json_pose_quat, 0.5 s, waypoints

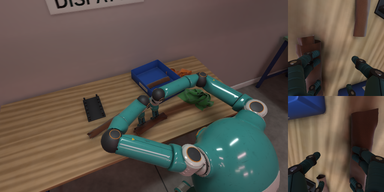R 510 119 58, 32 0 -95, -95 0 -32, 81, tips 0 -49 145, 12 49 146, -12 49 147. L 511 222 61, 32 1 -95, 95 1 32, 80, tips 0 49 145, 12 -48 146, -12 -48 147. Base. Camera -77 572 977, 57 -40 -72, -56 -83 1
{"right": {"position": [0.510, 0.119, 0.058], "rotation": [0.115, -0.699, 0.696, -0.117], "gripper": 0.081, "thumb": [0.000, -0.049, 0.145], "index": [0.012, 0.049, 0.146], "middle": [-0.012, 0.049, 0.147]}, "left": {"position": [0.511, 0.222, 0.061], "rotation": [0.112, 0.694, 0.702, 0.115], "gripper": 0.080, "thumb": [0.000, 0.049, 0.145], "index": [0.012, -0.048, 0.146], "middle": [-0.012, -0.048, 0.147]}, "base": [0.000, 0.000, 0.000]}

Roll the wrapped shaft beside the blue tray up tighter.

{"right": {"position": [0.510, 0.119, 0.066], "thumb": [0.000, -0.050, 0.146], "middle": [-0.012, 0.048, 0.147]}, "left": {"position": [0.510, 0.222, 0.068], "thumb": [0.000, 0.050, 0.145]}}
